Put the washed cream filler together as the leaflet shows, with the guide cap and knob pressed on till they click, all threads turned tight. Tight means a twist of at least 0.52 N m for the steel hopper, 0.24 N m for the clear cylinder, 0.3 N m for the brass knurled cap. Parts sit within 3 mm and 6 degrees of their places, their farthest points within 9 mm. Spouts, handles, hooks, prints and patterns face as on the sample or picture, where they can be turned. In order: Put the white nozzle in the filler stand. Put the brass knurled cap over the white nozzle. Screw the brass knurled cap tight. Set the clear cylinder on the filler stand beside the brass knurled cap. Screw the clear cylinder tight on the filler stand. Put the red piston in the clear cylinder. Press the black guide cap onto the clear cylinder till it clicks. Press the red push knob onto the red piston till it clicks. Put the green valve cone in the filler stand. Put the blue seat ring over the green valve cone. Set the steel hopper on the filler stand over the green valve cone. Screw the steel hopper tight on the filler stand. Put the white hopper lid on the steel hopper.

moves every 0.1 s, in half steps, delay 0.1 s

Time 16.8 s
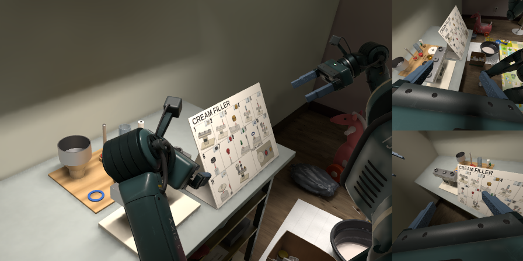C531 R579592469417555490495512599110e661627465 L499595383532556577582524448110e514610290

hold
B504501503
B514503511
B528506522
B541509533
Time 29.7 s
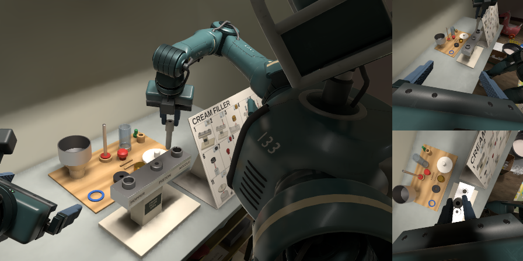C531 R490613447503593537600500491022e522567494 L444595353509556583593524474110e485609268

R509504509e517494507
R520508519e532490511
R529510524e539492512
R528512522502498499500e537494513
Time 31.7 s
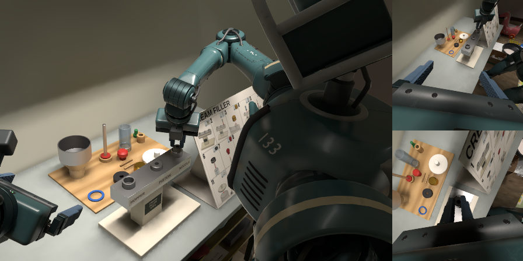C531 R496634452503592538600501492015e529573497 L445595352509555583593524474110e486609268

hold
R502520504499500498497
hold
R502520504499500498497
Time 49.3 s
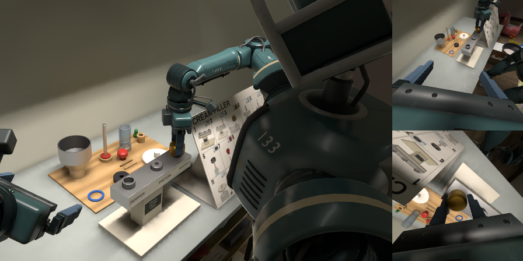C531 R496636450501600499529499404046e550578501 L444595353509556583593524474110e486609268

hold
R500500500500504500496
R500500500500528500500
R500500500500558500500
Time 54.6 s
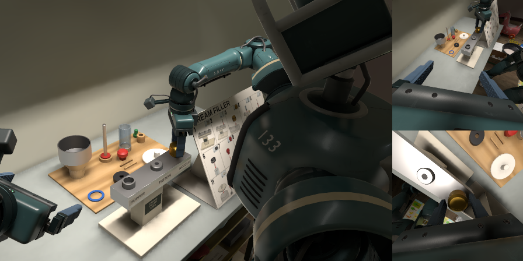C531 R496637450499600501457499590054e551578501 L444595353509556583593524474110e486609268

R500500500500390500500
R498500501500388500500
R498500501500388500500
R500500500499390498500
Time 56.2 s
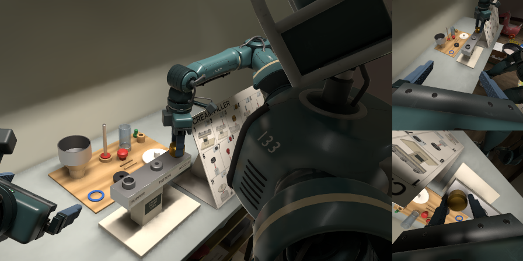C531 R496637450501600499528499404046e551578501 L444595353509556583593524474110e486609267

R500500500500500500496
R500500500500514500500
R500502500500540500496
R500502500500570500500
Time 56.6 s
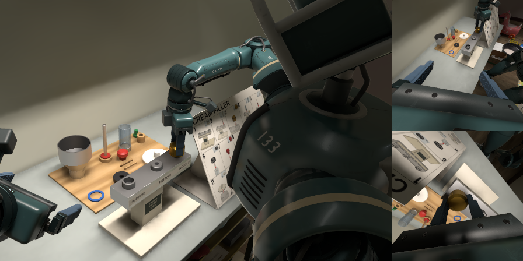C531 R496637450501600499522499402043e551578501 L444595353509556583593524474110e486609267

R500502500500592500496
R500502500500606500500
R500502500501610502500
R500502500501608502500e501494502
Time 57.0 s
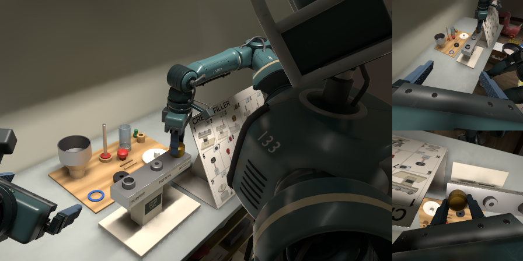C531 R496637450500600499455499410043e551578501 L444595353509556583593524474110e486609267

R500502500500608500500 Le500506504
R500502500500608500500
R500502500500610500500
R500502500501608502500
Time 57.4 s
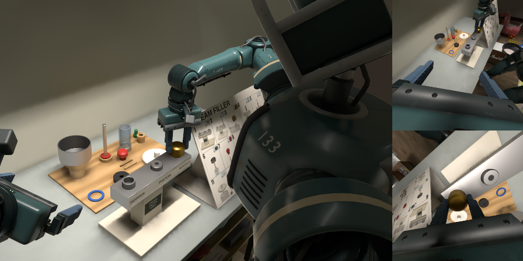C531 R496637450500600499405499469043e552578501 L444595353509556583593524474110e486609268

R500502500501606502500
R499502498499608503500
R499502498499608503500
R499502498499610503500
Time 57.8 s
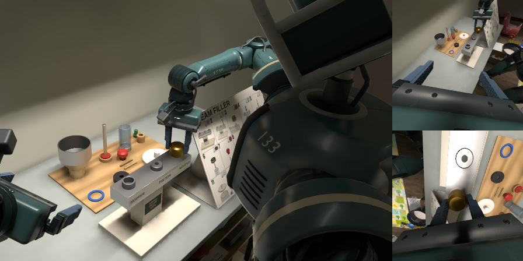C531 R496637450499600499411500546043e552578501 L444595353509556583593524474110e486609268

R499502498501610502500e498494501 Le500502500
R499502498501608502500
R499502498501608502500
R499500498501608502500
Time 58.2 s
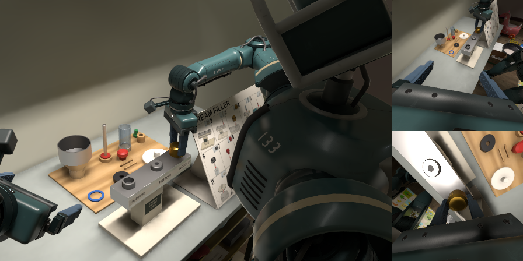C531 R496637450499600500471500596043e551577501 L444595353509556583593524474110e485609268

R499500498503608501500
R499502498503608501500
R500502500503610501500
R500502500503600501500
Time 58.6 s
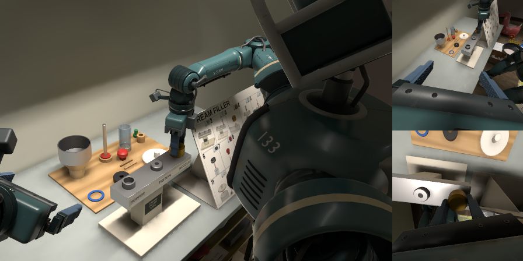C531 R496637450499600500548500588043e551578501 L444595353509556583593524474110e485609268

R500502500500584500500
R500500500500560500500
R500500500502530499500
hold
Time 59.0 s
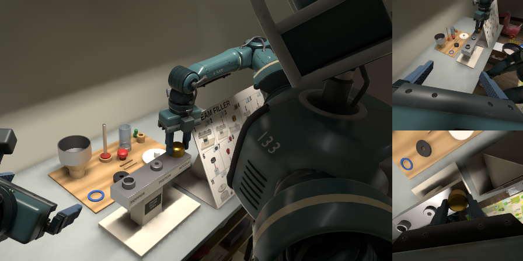C531 R496638450500600501585500553044e551578501 L444595353509556583593524474110e485609268

hold
R500500500500528500504
R500500500500552500500
R500500500500562500500
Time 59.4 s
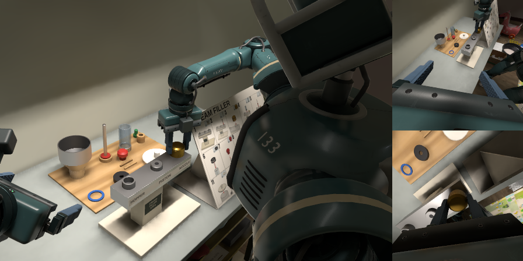C531 R496638450500600501591500541043e551578501 L444595353509556583593524474110e485609268

R500500500502562499500
R500500500500540500500
R500500500499516498500
hold
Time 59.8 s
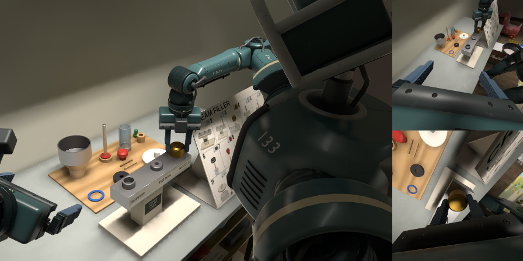C531 R496638450500600501600500510044e550578501 L444595353509556583593524474110e485609268

R500500500
R500500500502506499500
R500500500500526500500
R500500500500548500500
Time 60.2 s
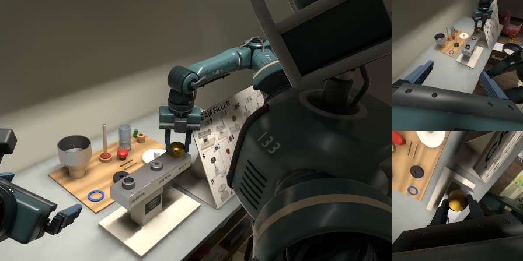C531 R496638450500600501600500505043e550578501 L444595353509556583593524474110e485609268

R500500500500560500500e496496500
R500500500500564500500
R500500500500544500504
hold
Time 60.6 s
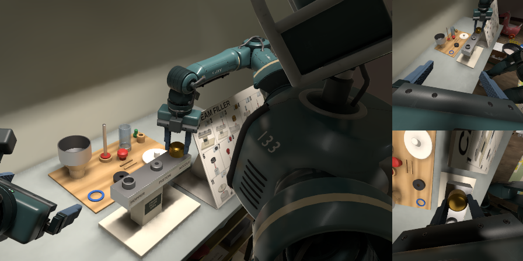C531 R496638450500600501595500468044e550578501 L444595353509556583593524474110e486609268

hold
hold
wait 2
R500500500500502500511
hold
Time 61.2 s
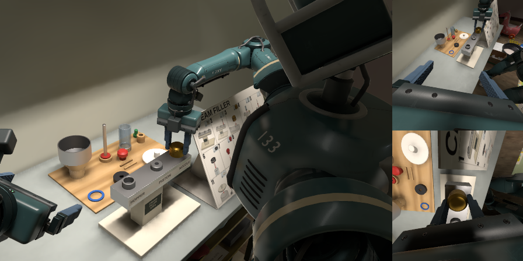C531 R496638450501600501594500465044e550578501 L444595353509556583593524474110e486609268

hold
hold
R500500500500486500500
R500500500499460498500
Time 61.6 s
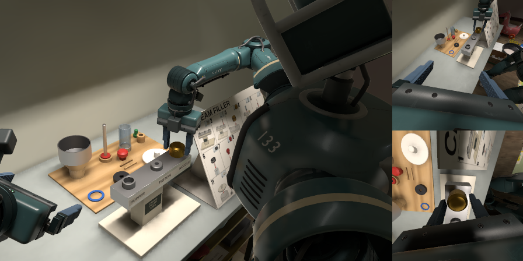C531 R496638450501600501594500465055e550578501 L444595353509556583593524474110e486609268

R501500502499434498500
R501500502500412500500
R500500500500400500500
R500500500500396500500
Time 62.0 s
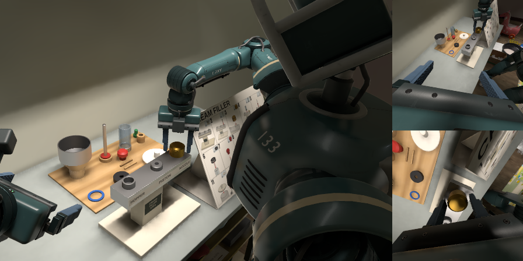C531 R496638450500600501599499517055e550578501 L444595353509556583593524474110e486609268

R500500500500396500500
R500500500500396500500
R500500500500398500500
R500500500500396500500
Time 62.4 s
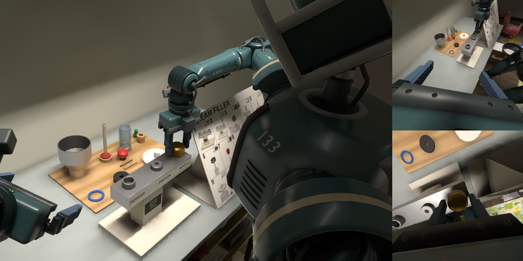C531 R496638450499600501560500580055e551578501 L444595353509556583593524474110e486609268

R500500500500404500493
R500500500502420499500
R500500500502446499493
R500500500500474500500
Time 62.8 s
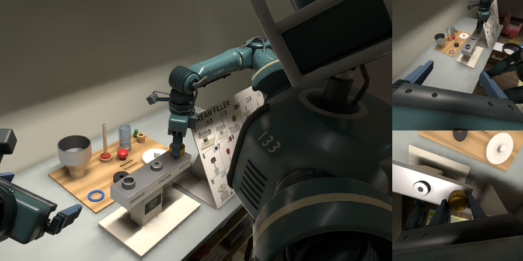C531 R496638450499600501499499600044e551578501 L444595353509556583593524474110e486609268

R500498500500494500493
hold
R500500500500512500500
R499500498500536500500e496492500 Le500502500
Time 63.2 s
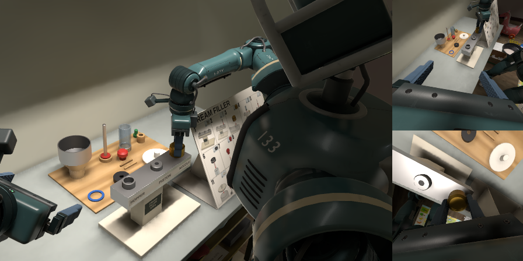C531 R496638450499600501495499600043e551578501 L444595353509556583593524474110e486609268

R500500500500556500500
R500500500500566500500
R502500499500556500504
R502500499502530499500
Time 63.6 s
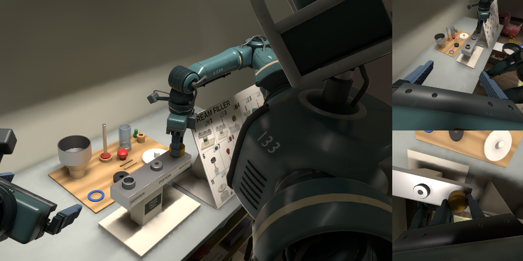C531 R496638450499600500529500596044e551577501 L444595353509556583593524474110e486609268

hold
hold
hold
hold
R500500500500528500500
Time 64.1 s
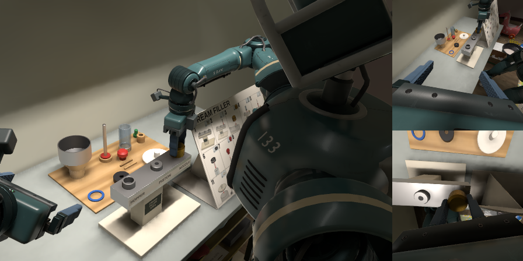C531 R496638450499600501536500593044e551577501 L444595353509556583593524474110e486609268

R500500500500552500500
R502500499500562500500
R501500497502562499500
R499500498500542500500
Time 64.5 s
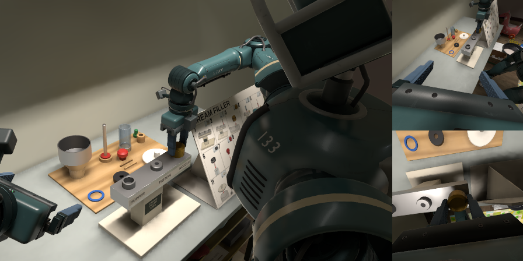C531 R496638450500600501564500576044e551578501 L444595353509556583593524474110e486609268

hold
hold
R500500500502504499514
hold
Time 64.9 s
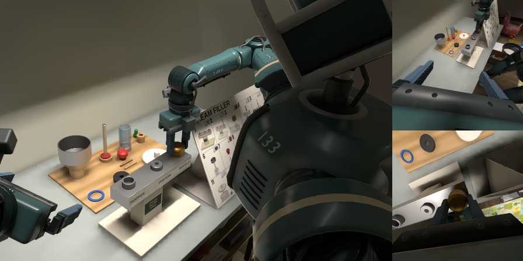C531 R496638450500600501573500568044e550578501 L444595353509556583593524474110e486609268

hold
hold
R498498501
R498484501
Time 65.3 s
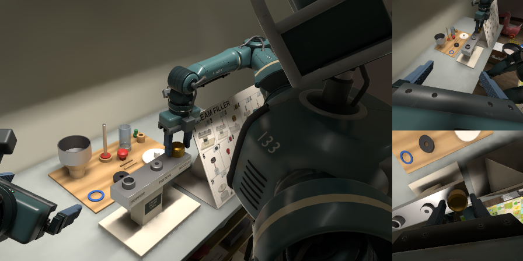C531 R496637450500600501574499567058e550578501 L444595353509556583593524474110e486609268

R500468500
R502448499497500495500
R499432503497500493500
R490424511499498498500
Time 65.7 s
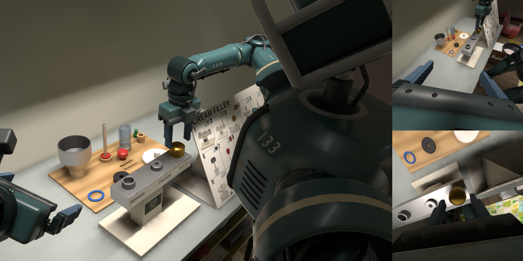C531 R496627450503600500574498567058e550576501 L444595353509556583593524474110e486609268

R482424522503496507500
R468440535508494516500
R456460552510492522505
R445486566514488524500
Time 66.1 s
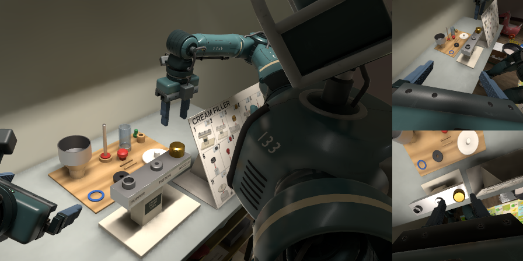C531 R490614458492600505571502570059e551574501 L444595353509556583593524474110e486609268

R438506578516486525500
R433528583517484521500
R435542582517484516500
R438552578516484510500
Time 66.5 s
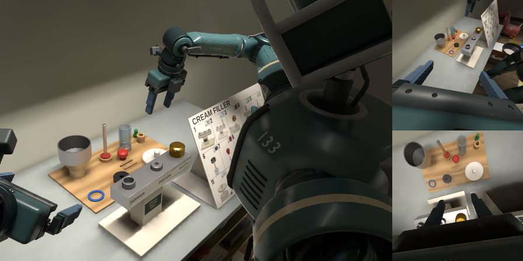C531 R476618474476596514562504578063e555575502 L444595353509556583593524474110e486609268

R439558578513484505500
R444560573507484497500
R448562571502484490500
R448564571498484486500e445508497
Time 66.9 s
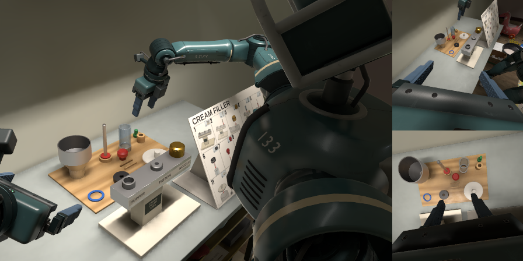C531 R464630490476596516553499585063e549578501 L444595353509556583593524474110e486609268

R449566569495484480500e434508492
R449564569491486476500
R451564565486486476500
R459560557485488478500
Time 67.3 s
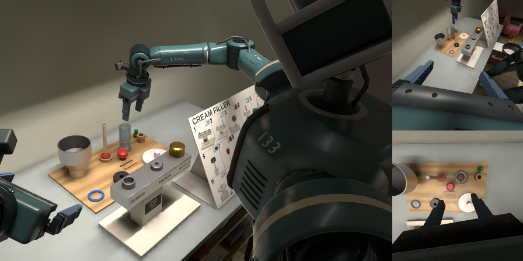C531 R452644505490599507543498590063e532580498 L444595353509556583593524474110e486609268

R466554545490490483500
R477542531492494488500
R488532517497496493500
R494518507
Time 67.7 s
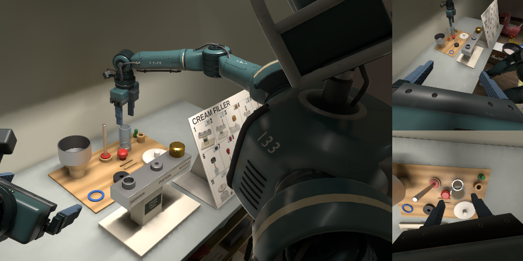C531 R447653512500600500538500592063e519585492 L444595353509556583593524474110e486609268

hold
R500502500500500500500
R500500500
hold
hold
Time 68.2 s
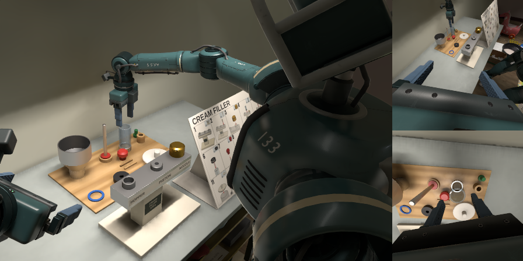C531 R447654512500600500538500593063e518585492 L444595353509556583593524474110e486609268

hold
R499516498
R499532498500500500496
R500544500
R500546500500500500496
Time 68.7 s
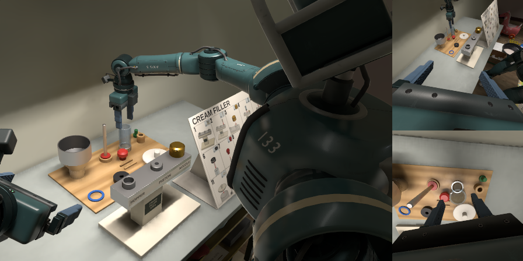C531 R447658512500600500538500593059e517588490 L444595353509556583593524474110e486609268

R500540500
R499530498500500500496
R500516500
R500504500500500500496
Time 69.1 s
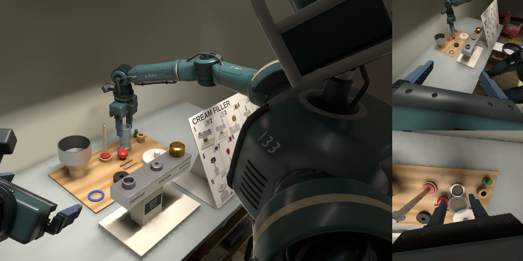C531 R447666512500600500538500593052e515591489 L444595353509556583593524474110e486609268

hold
R500500500500500500496
hold
R500500500500500500496
